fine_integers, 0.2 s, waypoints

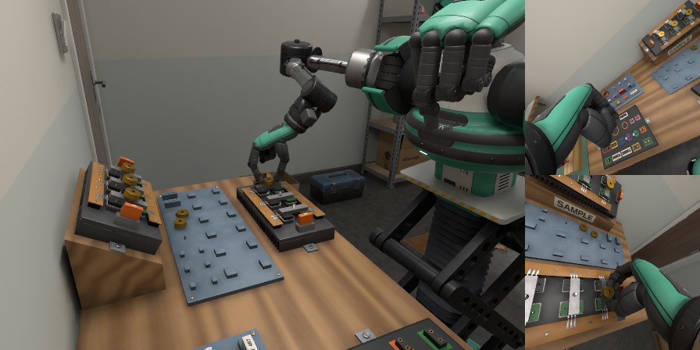R 429 -194 73, 2 -2 -100, 86 -51 2, 20, tips 10 28 123, 24 64 125, 6 62 124, -10 43 56, -22 42 51. L 431 242 306, 0 0 -100, -100 1 0, 0, tips 21 -44 81, 17 -48 125, 6 -43 74, -10 -40 66, -22 -38 60. Base. Camera 736 500 387, -36 -85 -38, -92 39 0
42891,-19404,7251,27107,15449,101,2005,951,2809,12331,2356,6402,12505,597,6225,12440,-1018,4310,5602,-2218,4212,5050,43101,24239,30571,-22044,22353,-34,0,2077,-4367,8056,1716,-4794,12458,608,-4326,7412,-993,-4000,6648,-2242,-3841,5995,0,0,0

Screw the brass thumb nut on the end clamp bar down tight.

42978,-19394,7225,27107,15525,83,3109,1340,2272,12334,2352,6982,12503,599,6962,12434,-1018,4260,5902,-2168,4062,5350,43092,24193,30584,-21958,22453,-116,0,2116,-4384,8048,1705,-4801,12466,606,-4326,7403,-991,-4001,6639,-2241,-3842,5987,33,55,4
